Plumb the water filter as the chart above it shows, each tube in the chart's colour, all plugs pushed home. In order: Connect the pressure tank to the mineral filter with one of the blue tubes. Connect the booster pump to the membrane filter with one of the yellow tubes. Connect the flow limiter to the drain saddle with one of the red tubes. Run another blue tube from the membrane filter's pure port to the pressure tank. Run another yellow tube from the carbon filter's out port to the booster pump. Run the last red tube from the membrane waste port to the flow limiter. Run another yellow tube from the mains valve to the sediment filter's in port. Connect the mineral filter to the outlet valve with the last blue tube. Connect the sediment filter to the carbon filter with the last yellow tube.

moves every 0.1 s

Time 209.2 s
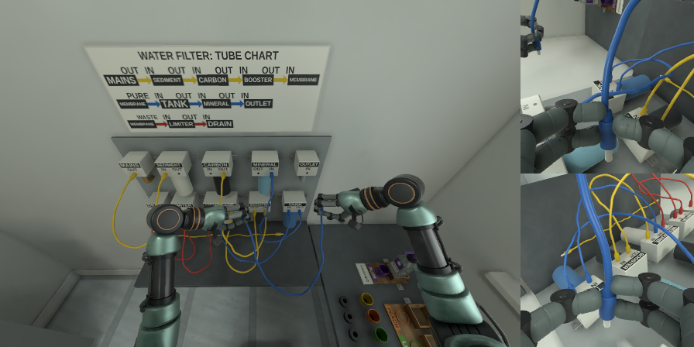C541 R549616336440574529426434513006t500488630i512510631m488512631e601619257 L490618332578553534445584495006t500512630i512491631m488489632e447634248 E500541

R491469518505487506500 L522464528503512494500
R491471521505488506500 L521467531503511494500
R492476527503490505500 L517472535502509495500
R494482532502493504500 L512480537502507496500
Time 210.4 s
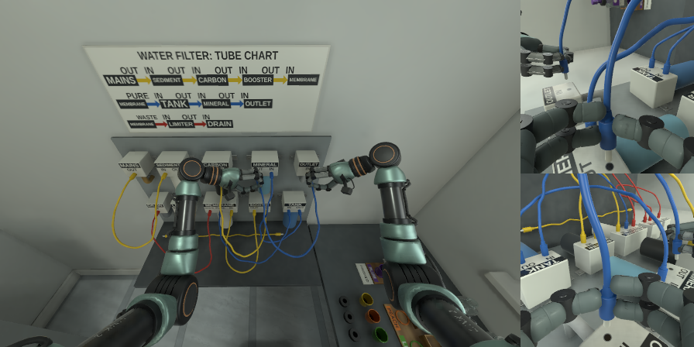C541 R544609358427566520432427492006t500488630i512510631m488512631e586614280 L500609359588543520454588509006t500512630i512491631m488489632e449621277 E500541

hold
hold
L500499498
hold
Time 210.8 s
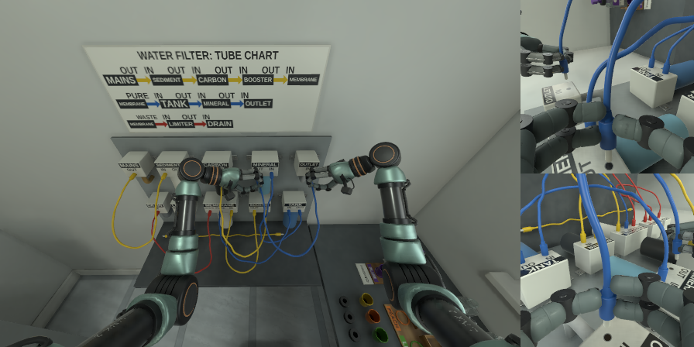C541 R544609358427566520432427493006t500488630i512510631m488512631e586614280 L501609358588543520454588509006t500512630i512491631m488489632e449622276 E500541

hold
hold
hold
hold
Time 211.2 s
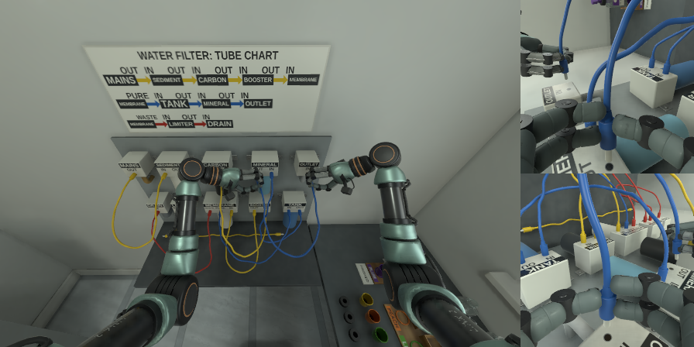C541 R544609358427566520432427493006t500488630i512510631m488512631e586614280 L501609358588543520454588509006t500512630i512491631m488489632e449622277 E500541

hold
hold
hold
hold
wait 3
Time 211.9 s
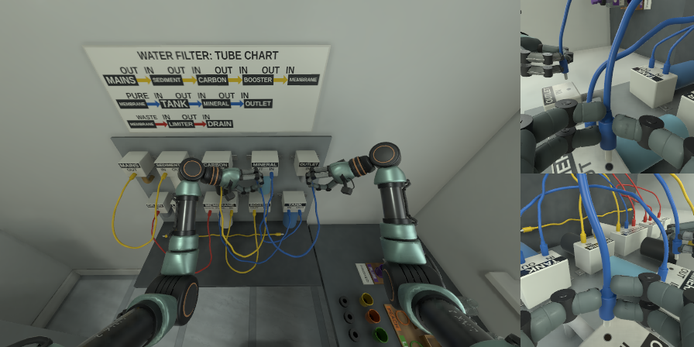C541 R545609358427566520432427493006t500488630i512510631m488512631e586614280 L501609358588543520454588509006t500512630i512491631m488489632e449622276 E500541

R499498502499499500500 L498498501498503499500
R499498505498498500500 L497497504496506499500
R499498508 L495498506496507499500
R500497508499499500500 L495498506497506500500
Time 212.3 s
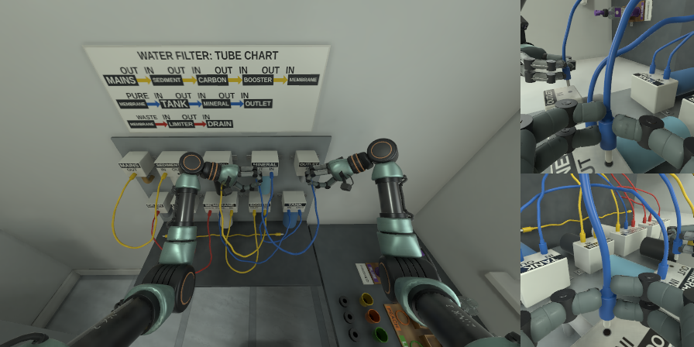C542 R545609361427566517433427493006t500488630i512510631m488512631e585612282 L500608360590543510456589508006t500512630i512491631m488489632e446618281 E500541

R499498506 L498498505498503500500
R499499505 L501498504
R498500503 L502499503
R498500503 L502499503
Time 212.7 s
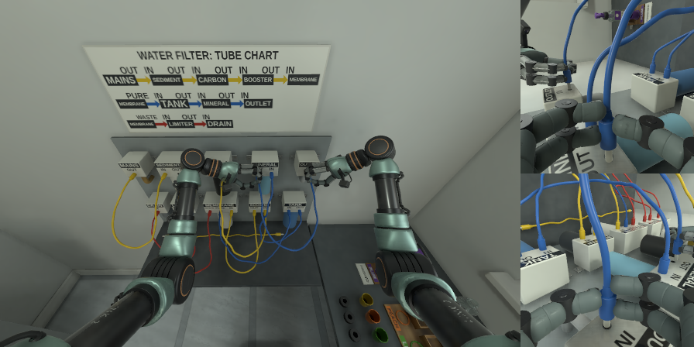C541 R544609364426566516433426493006t500488630i512510631m488512631e583610285 L500608363590543508456590508006t500512630i512491631m488489632e446616285 E500541

R498500503 L501500503
R499499504 L499500504
R499499506 L499499506i500515491
R499499507 L498499509t500480485i500516489m500519488
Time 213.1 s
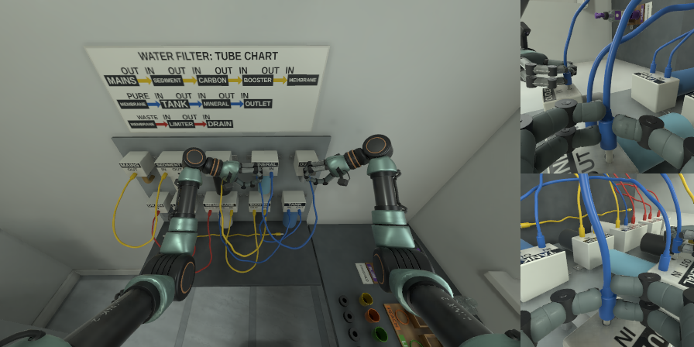C541 R544609366426566516433426493006t500488630i512510631m488511631e582609288 L500608365590543508456590508006t500512630i512491631m488489632e446615287 E500541

R499500507t500519486i500485490m500482489 L498499509t500478483i500518488m500521487
R499500506t500521484i500483489m500480488 Lt500477482i500519487m500522486
Rt500523482i500482488m500479486
hold
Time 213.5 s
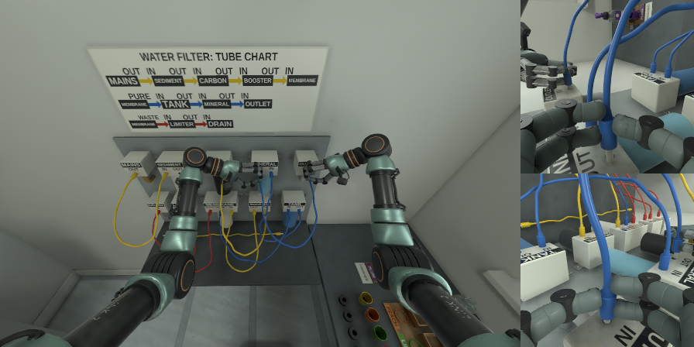C541 R544609368427566516433427493006t500488630i512510631m488512631e582608290 L500608366590543508456590508006t500512630i512491631m488489631e446614289 E500541

hold
hold
L498499503500503500500
L498499497501505500500
L498500492500504500500
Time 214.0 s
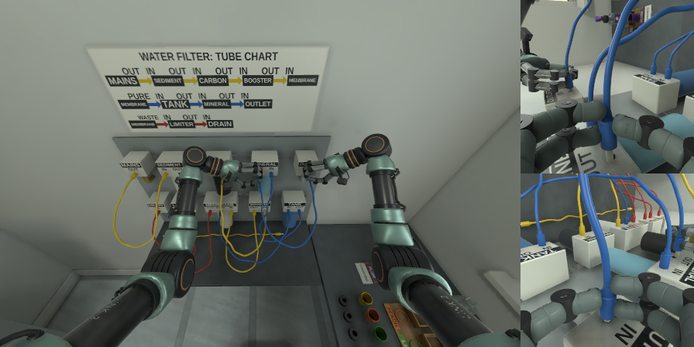C541 R544609367427566516433427493006t500488630i512510631m488512631e582608289 L500608364590543505457590510005t500512630i512491631m488489632e446614288 E500541

L498500487500502500500
L499498488t500479484i500516489m500519488
Lt500482487i500514491m500516490
R499499500500499500500
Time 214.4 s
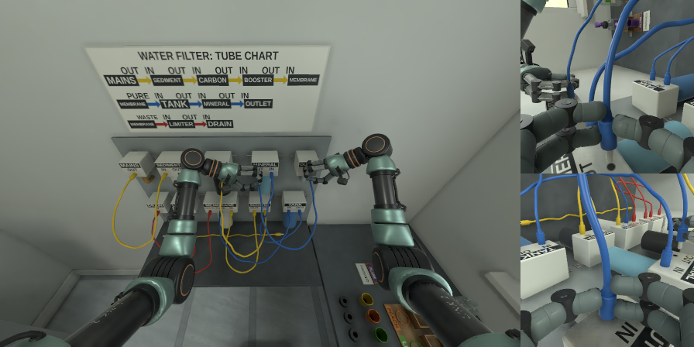C541 R544609367427566516432427493006t500488630i512510631m488512631e582608288 L500608360590543504457589511006t500512630i512491631m488489632e446616285 E500541

hold
hold
hold
hold
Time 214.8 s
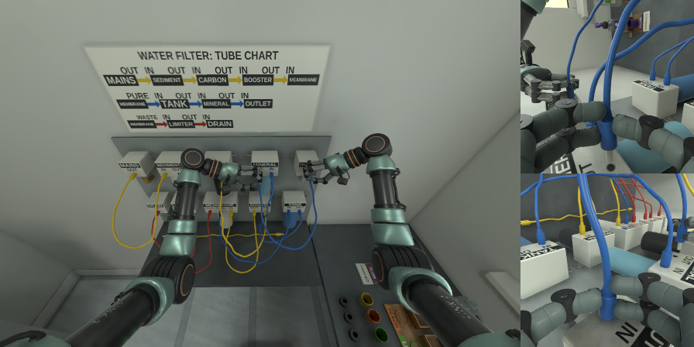C541 R544609367426566516433427492006t500488630i512510631m488512631e582608288 L500608360590543504457590511006t500512630i512491631m488489632e446616285 E500541

hold
hold
L498499501499501501500
L497499503499502501500
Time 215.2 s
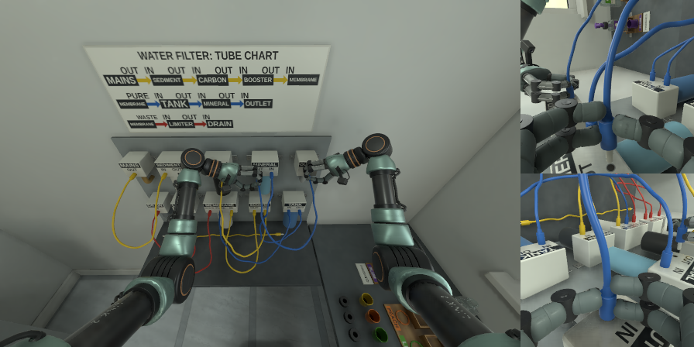C541 R544609367426566516433427492006t500488630i512510631m488512631e582608288 L500608360590544503456589511006t500512630i512491631m488489632e446615286 E500541

Rt500521483m500479487 L498499505
L500499506
Rt500522482m500478486 L501500505
L501500504
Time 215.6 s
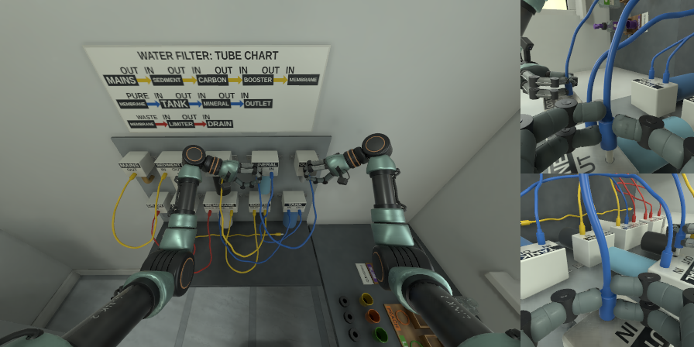C541 R544609367426566516433427492006t500488630i512510631m488512631e582608288 L500608363590544501456589511006t500512630i512491631m488489632e445613288 E500541

L501500503
L500499504
Rt500521483m500480487 L499499506t500480486i500516490m500518489
R499499500t500518487i500485491m500482490 L498499509t500478484i500517488m500520488
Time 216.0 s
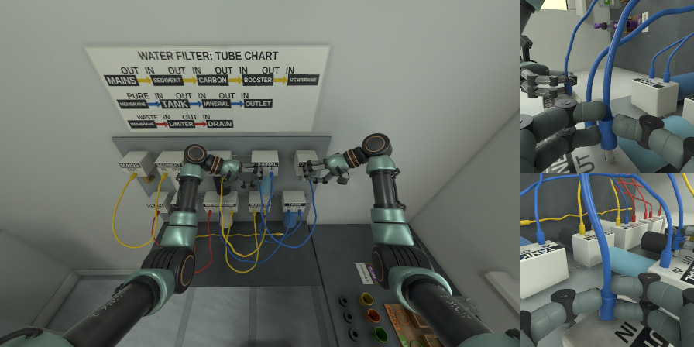C541 R544609367427566516433427492006t500488630i512510631m488511631e582608288 L500609364590544501456589511006t500512630i512490632m488489632e446612290 E500541

Rt500519486m500482489 L498499509t500477481i500519486m500522486
Rt500521484i500483489m500480488
Rt500523482i500481488m500479486
hold
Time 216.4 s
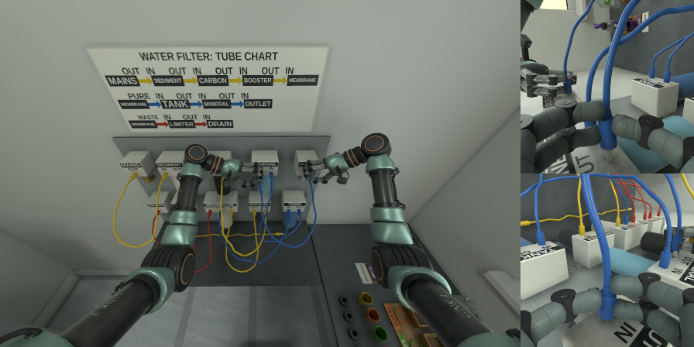C541 R544609368426566516433427492006t500488630i512510631m488511632e581608290 L500609365590544501456589511006t500512630i512490632m488489631e446611291 E500541

hold
hold
L497498503500502500500
L497499498499505500500
L498499492
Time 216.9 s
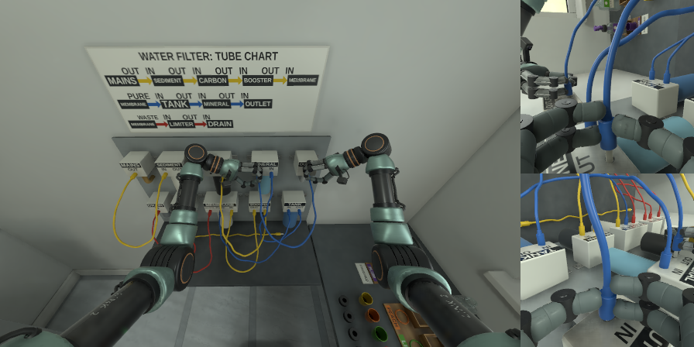C541 R544609368426566515433427492006t500488630i512510631m488511632e581608289 L500609364590544498457589512005t500512630i512491631m488489632e445611291 E500541

L499499488t500478483i500518488m500521487
L500499489t500481486i500515490m500518489
Lt500482487i500514490m500517490
L499499499500501500500
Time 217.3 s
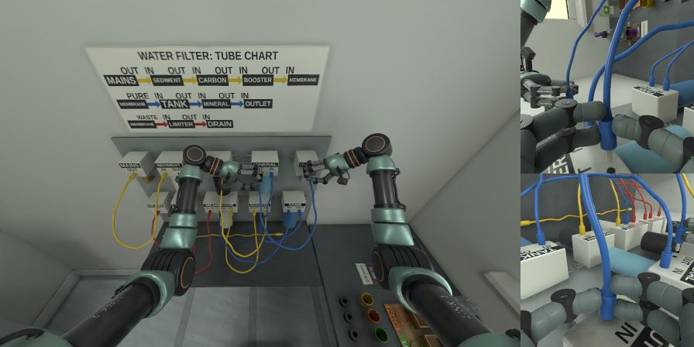C541 R544609367426566516433427492006t500488630i512510631m488511632e582608288 L500608360590544497457589512006t500512630i512491631m488489632e446613288 E500541

hold
hold
hold
hold
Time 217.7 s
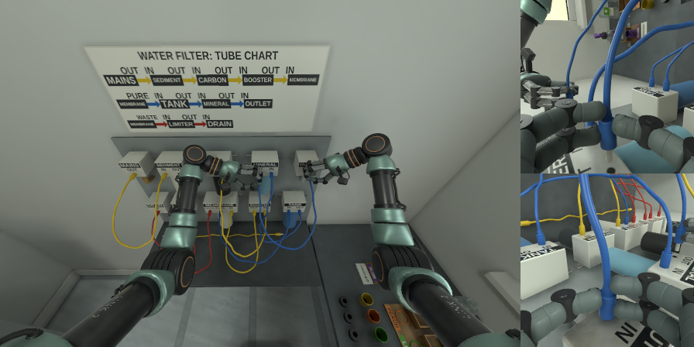C541 R544609367426566516433427492006t500488630i512510631m488511632e582608288 L500608360590544496457589512006t500512630i512491631m488489632e446612288 E500541

hold
hold
L497499501499501500500
L496498503499502499500
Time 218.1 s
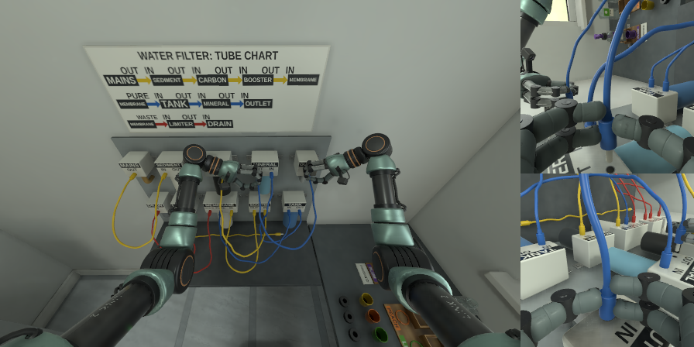C541 R544609367426566516433427492006t500488630i512510631m488511632e582608288 L500608361590544495457589512006t500512630i512491631m488489632e445612289 E500541

L497498505499502499500
L499500505
L501500505
L501500504
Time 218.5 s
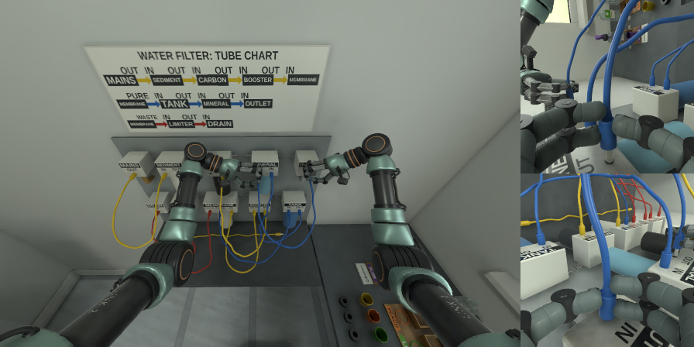C541 R544609367426566516433427492006t500488630i512510631m488511632e582608288 L500608363590543493458590512006t500512630i512491631m488489632e445609291 E500541

L501500504
L500500505t500481486i500515490m500518489
L499499507t500479485i500517489m500520488
L499499509t500477482i500518487m500521486
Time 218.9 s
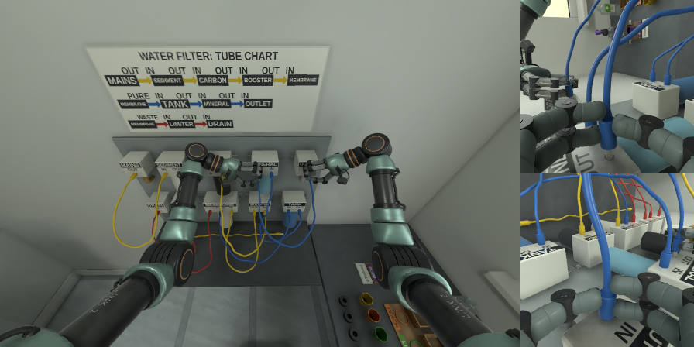C541 R544609368426566516433427492006t500488630i512510631m488511632e581608289 L500608365590543497457590511006t500512630i512491631m488489632e445609292 E500541

L498499508t500477481i500519486m500522485
L498499507499504501500
hold
L498499505
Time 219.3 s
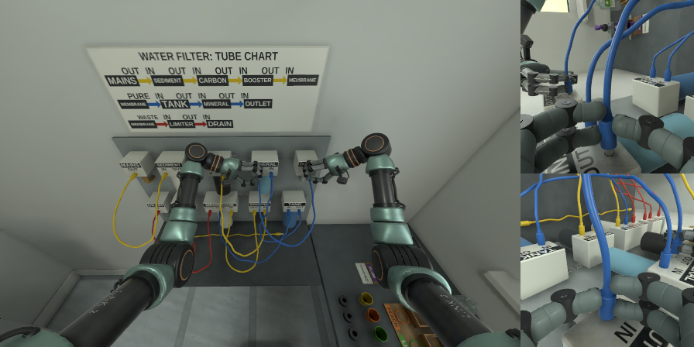C541 R544609368426566516433426492006t500488630i512510631m488511632e581608289 L500609366590543499457590511005t500512630i512491631m488489632e445610292 E500541

Rt500521484i500483489m500480488
Rt500523482i500481488m500478486 L498499505
R499500504i500481487 L497499507
R499500507 L496498511
R499499512 L496498516
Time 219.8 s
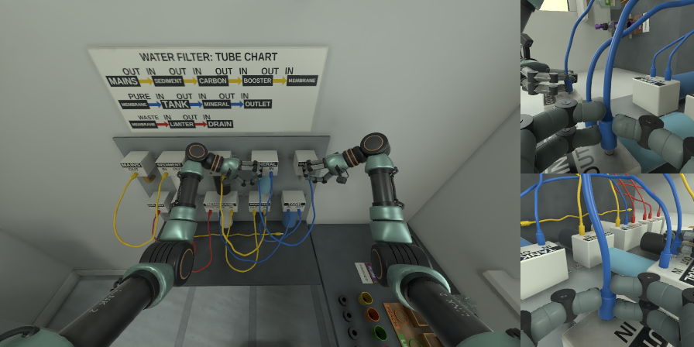C541 R544609370426566515433426492006t500488630i512510631m488511632e581607292 L500609368590543500457590511005t500512630i512491631m488489632e445609294 E500541

R499500516 L496498520
R498500520 L496499523
R498501522 L496500525
R498501523 L496500525
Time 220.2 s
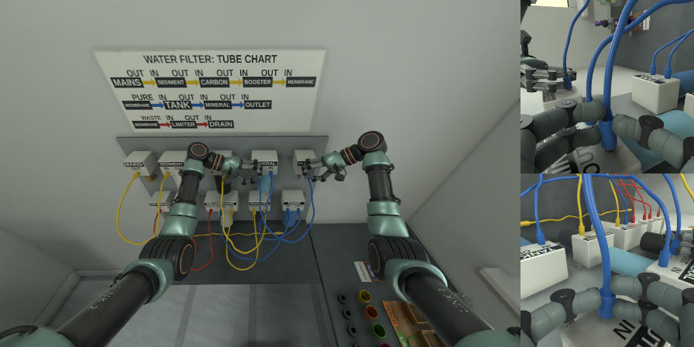C541 R544609374426566515433427492006t500487631i512510631m488511632e579605298 L500609373590544502457590510005t500512630i512491631m488489632e445607300 E500541

hold
hold
hold
R499501514502501500500 L497499517498511500500
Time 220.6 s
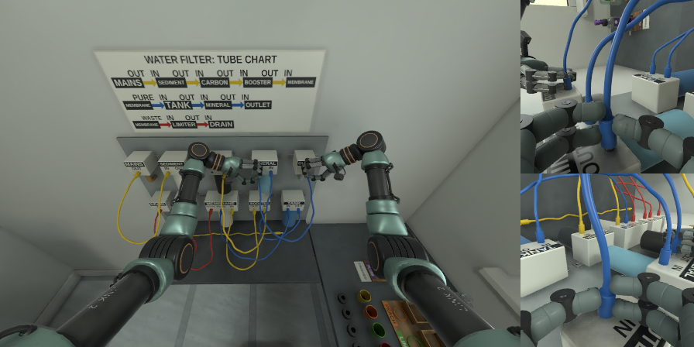C540 R544609375426566516433427492006t500487631i512510631m488511632e579605299 L500609373590544502456589510005t500512630i512490631m488489632e445607300 E500541

R498506512499500500500 L498506513499500500500 B500500500
hold
R499504511
hold
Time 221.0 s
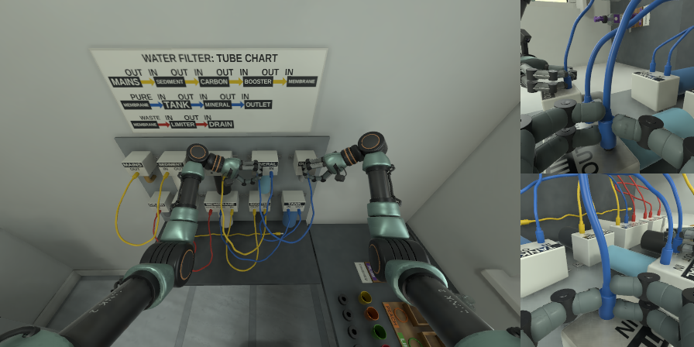C541 R544609373426566515433426493006t500488630i512510631m488511632e580606295 L500609371590543503456589510006t500512630i512490631m488489632e445610295 E500541

hold
hold
hold
hold
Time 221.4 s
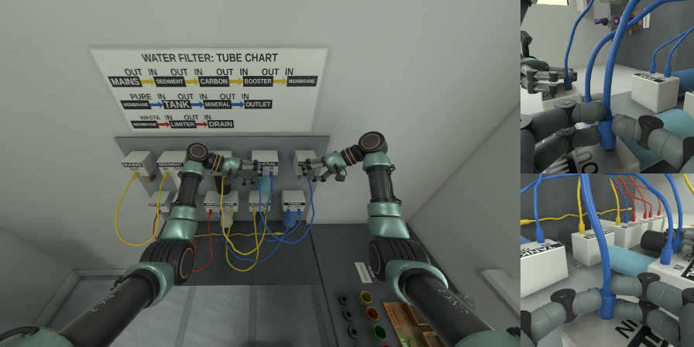C541 R544609372426566515433426492006t500488630i512510631m488511632e580606295 L500609370590543502457590510006t500512630i512490631m488489632e445609296 E500541

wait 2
Li500519487
Lt500482486i500514491m500516489
Lt500495495i500502496m500504495
Lt500506500i500493500m500494499
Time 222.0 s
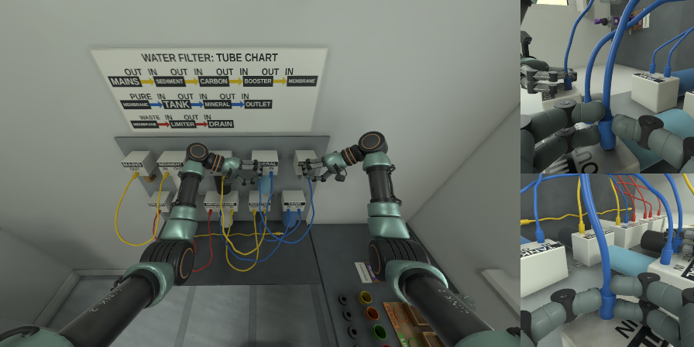C541 R544609372426566515433426492006t500488630i512510631m488511632e580606295 L500609370590544503456589510006t500512630i512490630m488488631e445609296 E500541

Lt500509501i500491500m500493499
Lt500509501i500491501m500493500
Lt500505500i500495501
Lt500501499i500499500m500499500
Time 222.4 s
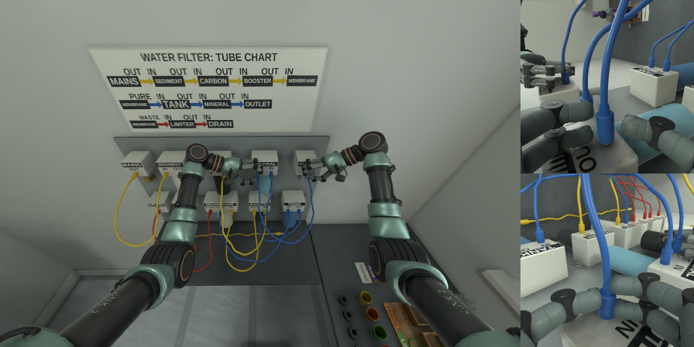C541 R544609372426566515433426492006t500488630i512510631m488511632e580606294 L500609371589544507455589510024t500521630i512480631m488480631e445610294 E500541

hold
L499504507498503499500
L499504506500499499500
L499504505501497499500
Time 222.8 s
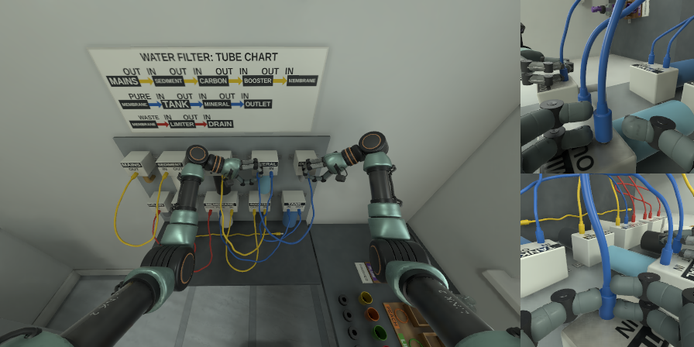C541 R544609371426566515433426492006t500488630i512510631m488511632e580606293 L500610371589544510455589510023t500520629i512481630m488481631e446611292 E500541

L499502504501496499500
L499502503501496500500
L499502503501497500500
L499502504501498500500
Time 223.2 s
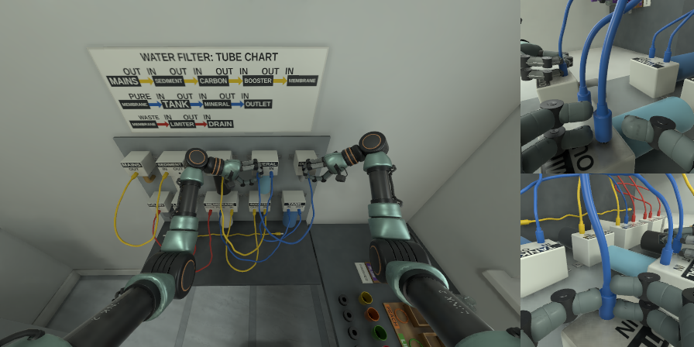C541 R544609371426566515433426492006t500488630i512510631m488511632e580606293 L500610371589543516455589509023t500520629i512481630m488481631e446614289 E500541

hold
hold
Lt500496500i500503500m500503500
Lt500494500i500505500m500505500
Lm500505500
